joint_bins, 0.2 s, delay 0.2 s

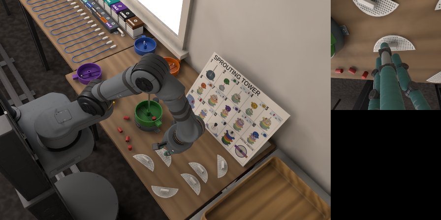R joints 5 54 36 114 -2 56 -115, 390 -216 60, 0 33 -94, 50 -82 -29, 24. Torso joints 713. Base. Camera -21 -618 1092, 41 44 -80, 79 -61 8

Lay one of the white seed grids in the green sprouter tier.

128 128 128 128 128 128 128 47 128 128 128 128
